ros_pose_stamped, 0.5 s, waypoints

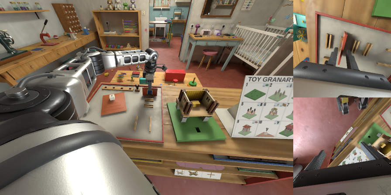R 343 -212 385, 0 0 -100, 0 100 0, 110. L 502 405 82, 0 0 -100, -79 -61 0, 26. Base. Head 43 43. Camera 100 57 481, 53 50 -68, 69 -73 0
right_pose: {position: {x: 0.3433, y: -0.2118, z: 0.3850}, orientation: {x: 0.000, y: 1.000, z: 0.000, w: 0.000}}
right_gripper: {position: 0.1100}
left_pose: {position: {x: 0.5025, y: 0.4051, z: 0.0822}, orientation: {x: -0.898, y: 0.439, z: 0.001, w: 0.001}}
left_gripper: {position: 0.0260}
base: {forward: 0.0000, left: 0.0000, turn_left: 0.000}
head: {pan: 0.756, tilt: 0.750}

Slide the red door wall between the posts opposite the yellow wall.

right_pose: {position: {x: 0.3432, y: -0.2118, z: 0.3850}, orientation: {x: 0.000, y: 1.000, z: 0.000, w: 0.000}}
left_pose: {position: {x: 0.5023, y: 0.4051, z: 0.0590}, orientation: {x: -0.899, y: 0.437, z: 0.003, w: 0.002}}
base: {forward: -0.0001, left: -0.0001, turn_left: 0.000}
